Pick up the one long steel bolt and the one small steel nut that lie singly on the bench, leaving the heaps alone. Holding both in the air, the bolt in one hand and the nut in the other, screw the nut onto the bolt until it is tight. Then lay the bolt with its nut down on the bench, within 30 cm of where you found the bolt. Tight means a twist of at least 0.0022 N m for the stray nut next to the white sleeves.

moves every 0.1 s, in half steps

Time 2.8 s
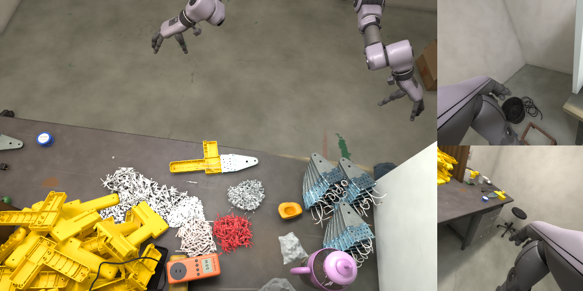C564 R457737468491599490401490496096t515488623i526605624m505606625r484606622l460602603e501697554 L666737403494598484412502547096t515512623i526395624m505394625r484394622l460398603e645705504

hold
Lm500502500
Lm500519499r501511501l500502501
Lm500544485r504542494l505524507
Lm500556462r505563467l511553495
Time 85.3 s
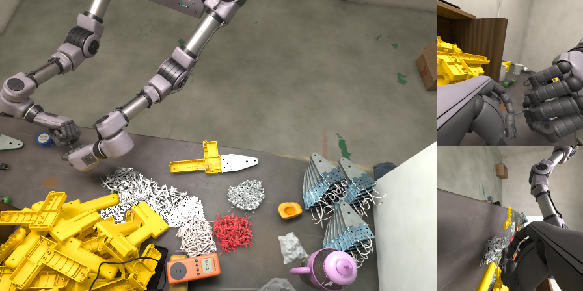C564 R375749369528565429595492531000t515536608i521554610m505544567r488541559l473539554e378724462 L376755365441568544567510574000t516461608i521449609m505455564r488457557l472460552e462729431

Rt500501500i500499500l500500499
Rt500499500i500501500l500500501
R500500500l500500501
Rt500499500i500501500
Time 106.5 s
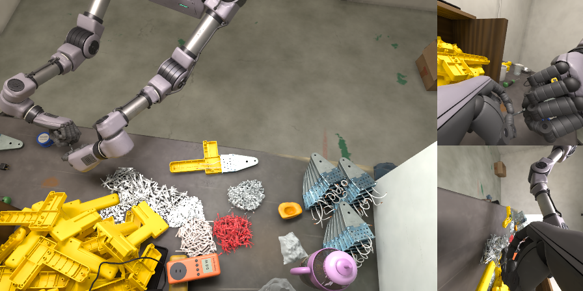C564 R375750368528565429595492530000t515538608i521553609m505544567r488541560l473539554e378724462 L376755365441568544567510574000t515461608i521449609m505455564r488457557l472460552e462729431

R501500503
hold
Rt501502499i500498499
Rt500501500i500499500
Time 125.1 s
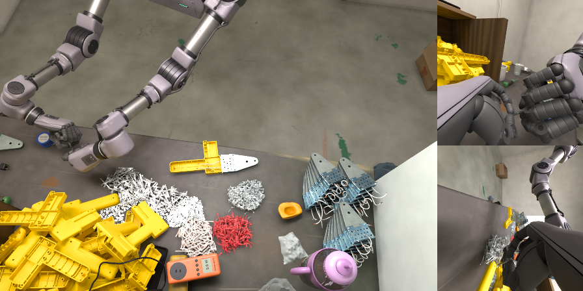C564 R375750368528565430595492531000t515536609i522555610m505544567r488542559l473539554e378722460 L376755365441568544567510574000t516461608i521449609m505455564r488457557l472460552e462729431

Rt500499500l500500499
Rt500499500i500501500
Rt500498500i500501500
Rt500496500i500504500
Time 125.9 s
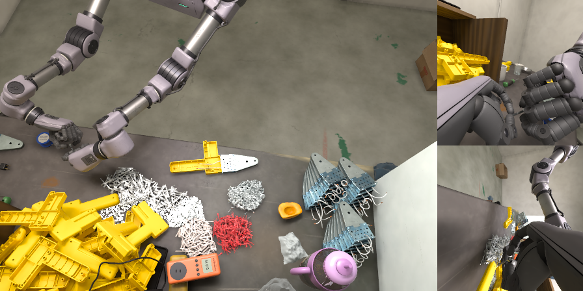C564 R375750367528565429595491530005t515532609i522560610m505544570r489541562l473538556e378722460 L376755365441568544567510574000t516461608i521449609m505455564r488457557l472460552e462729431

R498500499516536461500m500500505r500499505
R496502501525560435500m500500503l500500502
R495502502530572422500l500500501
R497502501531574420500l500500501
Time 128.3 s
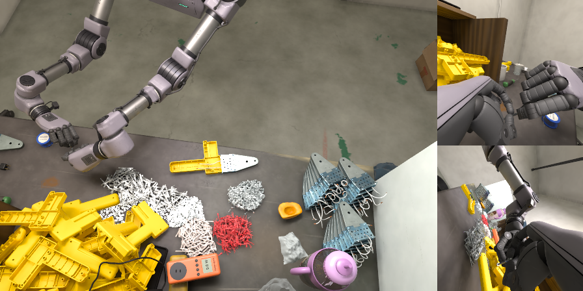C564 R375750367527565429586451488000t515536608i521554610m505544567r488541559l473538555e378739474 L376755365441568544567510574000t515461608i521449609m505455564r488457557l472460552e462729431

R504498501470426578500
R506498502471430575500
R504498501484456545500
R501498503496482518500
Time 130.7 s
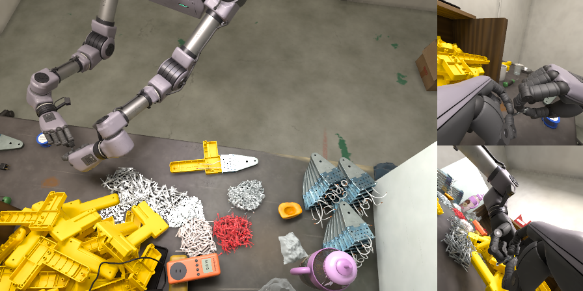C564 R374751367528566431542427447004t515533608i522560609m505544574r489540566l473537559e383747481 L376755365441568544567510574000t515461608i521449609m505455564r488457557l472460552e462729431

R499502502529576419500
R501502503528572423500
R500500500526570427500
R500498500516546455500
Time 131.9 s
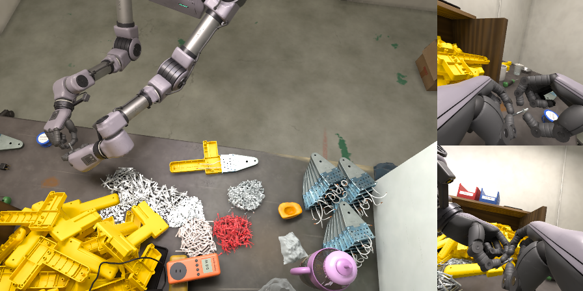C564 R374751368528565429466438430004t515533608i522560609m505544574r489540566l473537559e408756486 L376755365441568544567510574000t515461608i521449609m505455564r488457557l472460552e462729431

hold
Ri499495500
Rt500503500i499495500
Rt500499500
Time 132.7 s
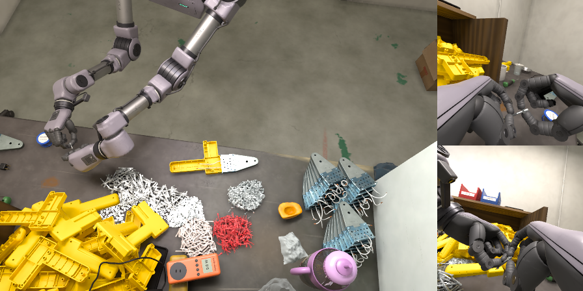C564 R374752367528565429471436429000t515537608i522555609m505544572r489540563l473537558e408756486 L376755365441568544567510574000t515461608i521449609m505455564r488457557l472460552e462729431

R501498498480446557500m500500497r500500497
R498496499472432573500m500500497r500500497l500500498
R498494499468428578500m500500497l500500498
R501494498468426578500i500498499m500500497r500501498l500501498
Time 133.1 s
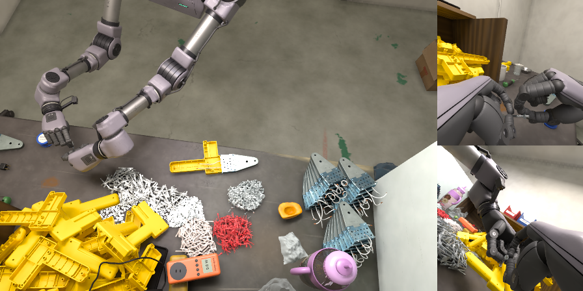C564 R374751367527566430542426447000t516540607i521552609m505544568r489540560l473537555e389751484 L376755365441568544567510574000t514461608i521449609m505455564r488457557l472460552e462729431

R503494499468424578500t500501499
R502496501468424578500l500501499 Lt503496498i500503499
R501496503479446554500t500501500r500501499l500501499
R499498502492478523500
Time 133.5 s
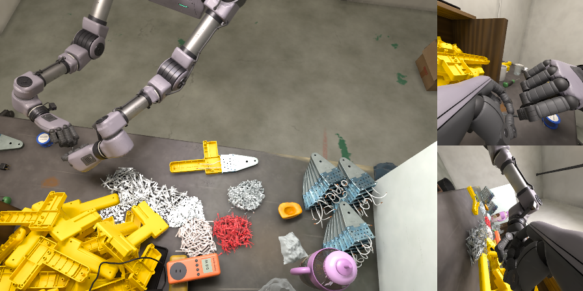C564 R374750367528565429586450488000t516540607i521552608m505544566r488542559l473539554e378737472 L376755365441568544567511574000t515461608i521449609m505455564r488457557l472460552e462729431

R501502503t500501500
hold
hold
hold
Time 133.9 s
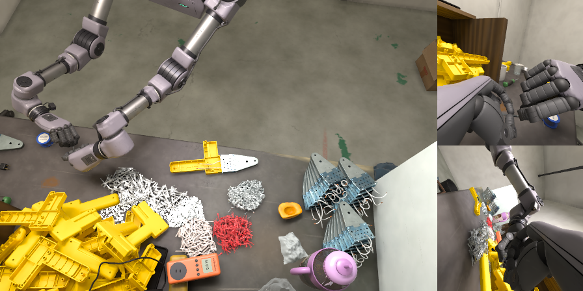C564 R375750367528565429586450488000t516540607i521552608m505544566r488542559l473539553e378736471 L376755365441568544567510574000t515461608i521449609m505455564r488457557l472460552e462729431

Rr500500501 L500500500
Rt500497500i500503500m500500503r500499503l500499503
Rt500494501i501507501m500500506r500499505l500499505
Rt500493501i501508501m500500506r500499506
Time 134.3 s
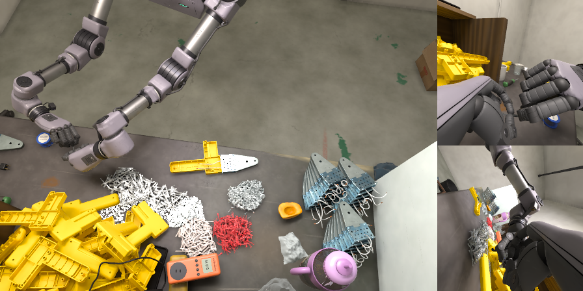C564 R375751367528565429586450488000t516537608i522556609m505543570r489541562l473538557e378736471 L376755365441568544567510574000t516461608i521449609m505455564r488457557l472460552e462729431

Rm500500505r500499505l500499504
hold
hold
hold
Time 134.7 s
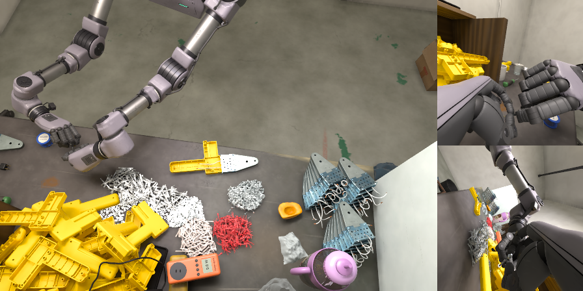C564 R375751367528565429586450488004t516533608i522560609m505543574r489540566l473537560e378736471 L376755365441568544567510574000t516461608i521449610m505455564r488457557l472460552e462729431

R499500502499504496500
R499502504497512484500
R499506504496522471500
R498506506494532462500
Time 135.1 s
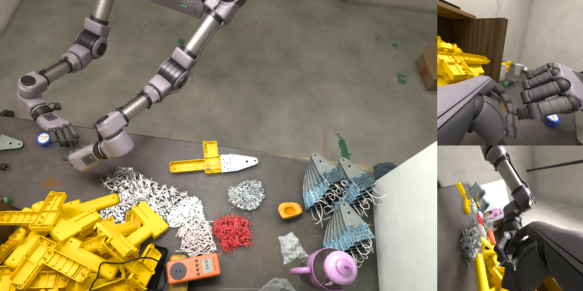C564 R374751368528559425576438480004t516533608i522560609m505543574r489540566l473537560e378740476 L376755365441568544567510574000t516461608i521449610m505455564r488457557l472460552e462729431

R499506508495538456500
R502506507494540451500
R504506506492538450500
R504506506492538450500
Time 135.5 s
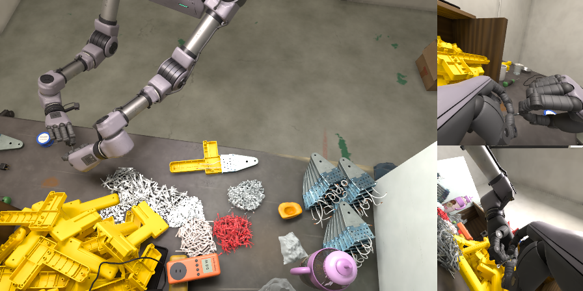C564 R374752369524546415540415465004t516533608i522561609m505543574r489540566l473537560e384752488 L376755365441568544567510574000t516461608i521449610m505455564r488457557l472460552e462729431

R504504506494534457500i500499500
R503502503494530464500
R504500501495522473500
R502500501496516482500
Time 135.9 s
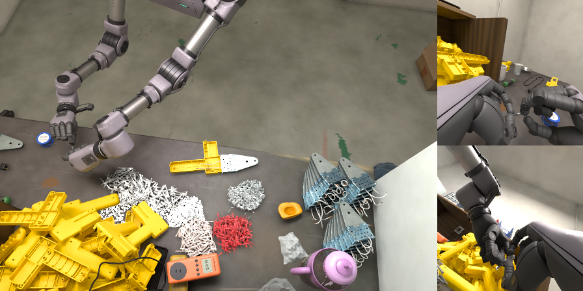C564 R375752369518539410513408463004t516533608i522560610m505543574r489540566l473537560e393759495 L376755365441568544567510574000t516461608i521449610m505455564r488457557l472460552e462729431

R502500501498510489500
hold
hold
hold
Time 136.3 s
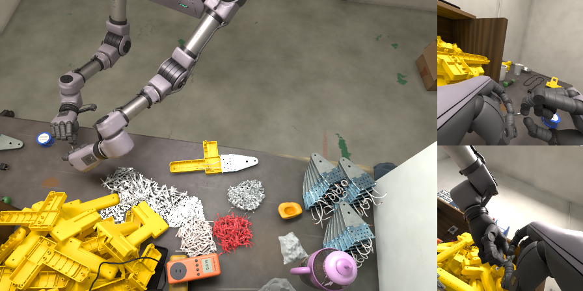C564 R375751369516537408507407464004t516533608i522560610m505543574r489540566l473537560e396760496 L376755365441568544567510574000t516461608i521449610m505455564r488457557l472460552e462729431

R499498497513494500500
R498494495524490498500
R496492492529490496500
R496494492529490496500
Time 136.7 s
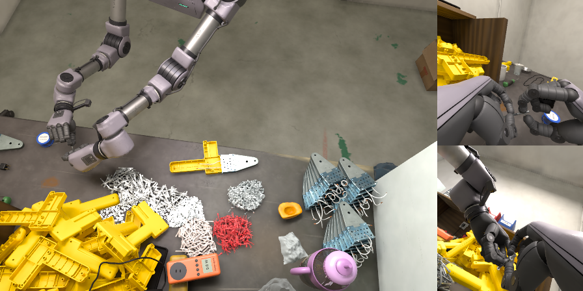C564 R375751368523552418508415449004t516533608i522560610m505543574r489540566l473537560e396758492 L376755365441568544567510574000t516461608i521449610m505455564r488457557l472460552e462729431

R496496494527490497500
R497496497522492497500 Lt500496499
R499498497513496498500
R501500498506498500500
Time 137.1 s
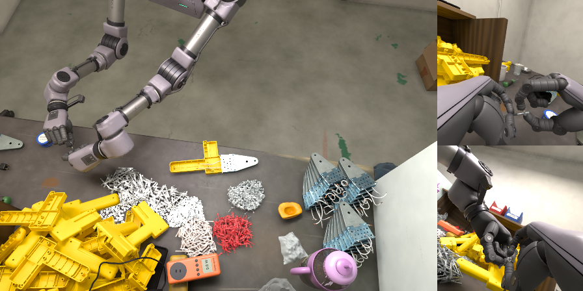C564 R374751368528562426509422438004t516533608i522560610m505543574r489540566l473537560e395755488 L376755365441568544567510574000t515460608i521448610m505455564r488457557l472460552e462729431

hold
hold
hold
R501500503494508504500
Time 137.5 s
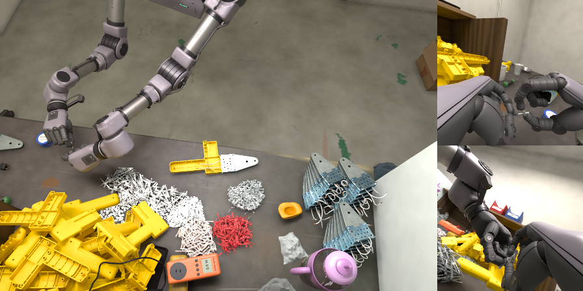C564 R374751368527562426510422438004t516533608i522560610m505543574r489540566l473537560e395755487 L376755365441568544567510574000t515460608i521448610m505455564r488457557l472460552e462729431

R505500504489514507500t500501500i500498500
R507500505492510506500t500505500i500495500
R502500501
Ri500495500
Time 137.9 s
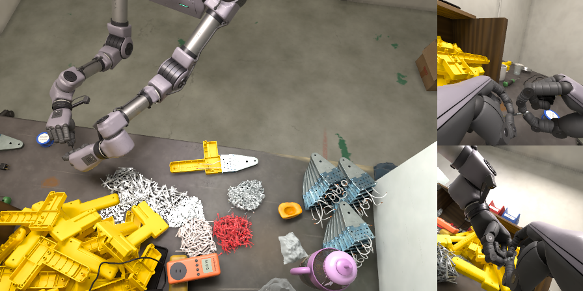C564 R375751368520559422509420441000t516536608i522556610m505543574r489540566l473537560e399757489 L376755365441568544567510574000t515460608i521448610m505455564r488457557l472460552e462729431

Rt499500500i500495500
Rt500500499i500498498r500500499l500500499 Lt501497498i500504497
Rt501502498i500498497m500500497r500500497l500500497
Ri500499498
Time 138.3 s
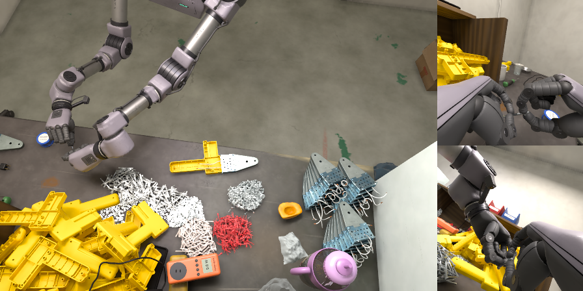C564 R375751368520559422509420441000t515536608i521554609m505543574r489540565l473537559e399757489 L376755365441568544567510574000t515460608i521448610m505455564r488457557l472460552e462729431

Rt501504499i500497500m500500497r500500497
Ri500497500m500500497r500500497l500500498
Rm500500497l500500498
R500500500499498502500i500497498m500500497r500501497
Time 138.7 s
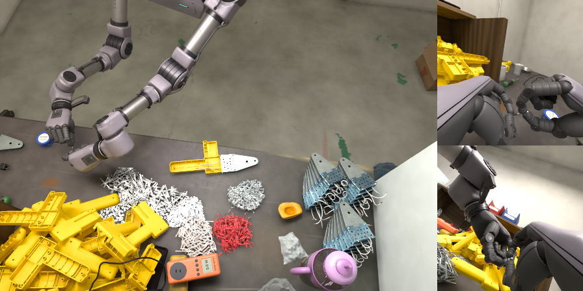C564 R375751368520559422509420441000t516537608i521554610m505544569r489540561l473537556e399757489 L376755365441568544567510574000t515460608i521448610m505455564r488457557l472460552e462729431

R500500500496486518500m500500497l500501498
R501500498492474535500
R498498499489468543500
R500498500489466543500
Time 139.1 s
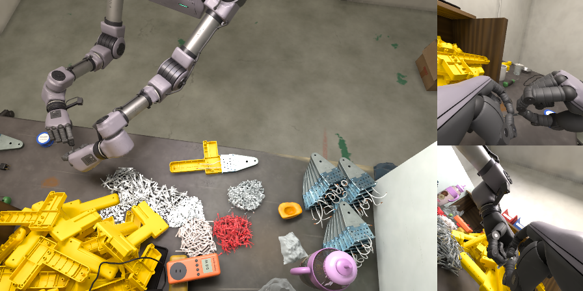C564 R375751368520559422539422451000t516537608i521554609m505544566r488541559l473538554e392755488 L376755365441568544567510574000t515460608i521448610m505455564r488457557l472460552e462729431

R503498499489466543500
R503498499489468543500
R500498500489466543500
R500500500489466543500
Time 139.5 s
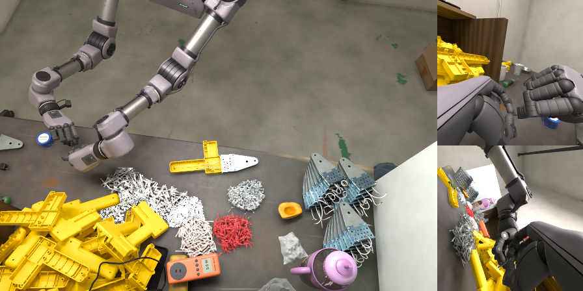C564 R375750368520559422573437471000t516537608i521554609m505544566r488541559l473538554e384748482 L376755365441568544567510574000t515460608i521449609m505455564r488457557l472460552e462729431

R500498500489466543500
R503500499489468543500
R503500499491468543500
R502500501492470540500
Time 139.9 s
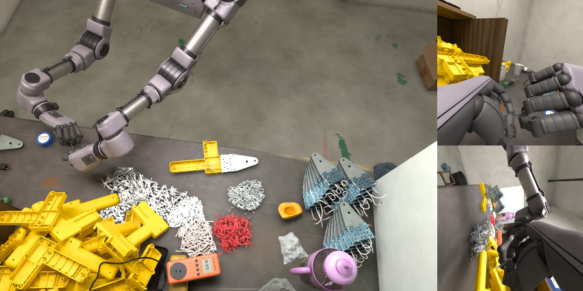C564 R376750368520559422593463496000t516537608i521554609m505544566r488541559l473538554e381741475 L376755365441568544567510574000t515460608i521449609m505455564r488457557l472460552e462729431

R502498501493480525500
hold
hold
hold
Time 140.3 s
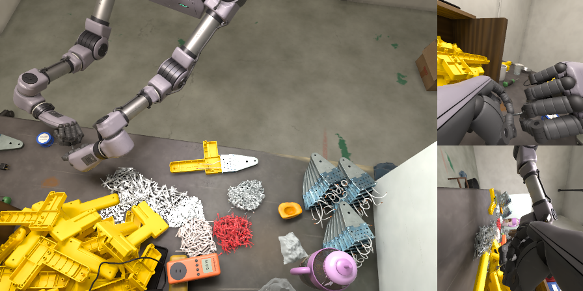C564 R376750368520559422595470502000t516537608i521554609m505544566r488541559l473538554e380739472 L376755365441568544567510574000t515460608i521449609m505455564r488457557l472460552e462729431

R501500498497488516500
R501502498493478531500
R501500498492474535500
R502500501492472535500
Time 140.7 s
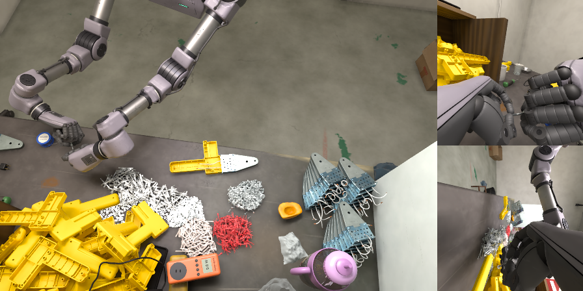C564 R376750368520559422598491519000t516537608i521554609m505544566r488541559l473538554e381735468 L376755365441568544567510574000t515460608i521449609m505455564r488457557l472460552e462729431

R502500501492472535500
R502500501492476533500
R502500501496484522500
R503500499499494508500
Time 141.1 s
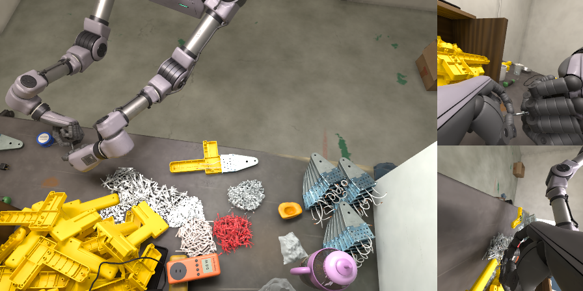C564 R376750368521559422594511533000t516537608i521554609m505544566r488541559l473538554e383730464 L376755365441568544567510574000t515460608i521449609m505455564r488457557l472460552e462729431

hold
hold
Ri500498499l500501500
R500500500t500501500i500499500
Rt500499500i500501500l500499500
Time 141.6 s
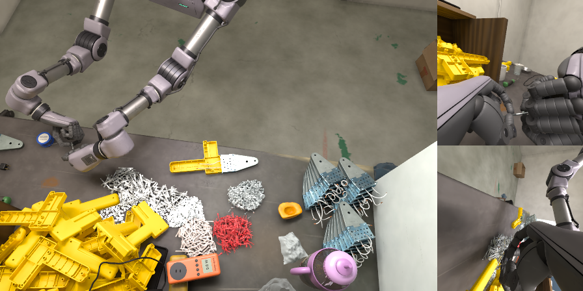C564 R376750368520559422594512533000t516537608i521554609m505544566r488541559l473539554e383730464 L376755365441568544567510574000t515460608i521449609m505455564r488457557l472460552e462729431

Rl500499500
Rt500499500i500501500
Rt500499500i500501500
Rt500497500i500503500
